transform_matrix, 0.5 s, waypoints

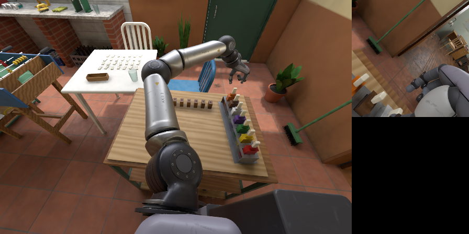R -192 -625 1026, -6 -1 -100, -100 -5 6, 25, tips 12 13 105, 13 66 105, 5 36 62, -9 34 55. Base. Head -85 52. Camera 56 -78 1420, 5 -61 -79, -100 -9 0
matrix: 0.056 -0.996 -0.063 -0.192 -0.998 -0.055 -0.013 -0.625 0.010 0.064 -0.998 1.026; gripper: 0.025; thumb: 0.012 0.013 0.105; index: 0.013 0.066 0.105; middle: 0.005 0.036 0.062; ring: -0.009 0.034 0.055
base: 0.000 0.000 0.000
head: -1.484 0.907

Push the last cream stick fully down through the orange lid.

done
